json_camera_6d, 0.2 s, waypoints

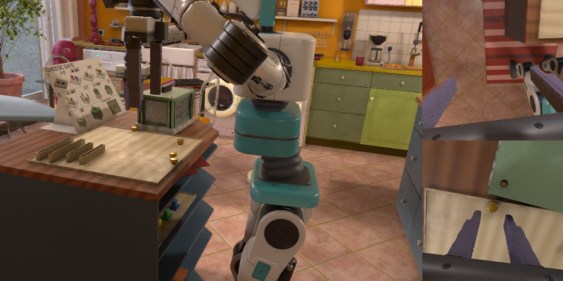R -311 -133 1563, -5 95 32, 97 12 -21, 41. L -144 -101 859, -5 95 32, 16 -31 94, 128. Base. Camera 1356, 5 -95 -32
{"right": {"position": [-0.311, -0.133, 1.563], "rotation": [0.240, -0.302, 0.923, 0.970, 0.121, -0.212], "gripper": 0.041}, "left": {"position": [-0.144, -0.101, 0.859], "rotation": [-0.985, -0.102, 0.138, 0.163, -0.306, 0.938], "gripper": 0.128}, "base": [0.000, 0.000, 0.000]}

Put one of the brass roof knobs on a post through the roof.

{"right": {"position": [-0.313, -0.104, 1.572], "rotation": [0.238, -0.300, 0.924, 0.970, 0.123, -0.209], "gripper": 0.041}, "left": {"position": [-0.144, -0.101, 0.859], "rotation": [-0.985, -0.102, 0.139, 0.163, -0.306, 0.938], "gripper": 0.128}, "base": [0.000, 0.000, 0.000]}
